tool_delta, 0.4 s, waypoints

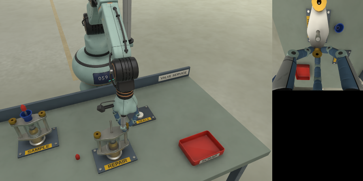R -43 597 555, -2 100 -2, 10 2 99, 23, tips 0 -20 147, 16 9 146, -16 9 146. Base. Camera 1566, 0 61 79, 100 0 0

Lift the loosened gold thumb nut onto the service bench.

R501499495499497482485t500509496i493495497m509494496 B500500500
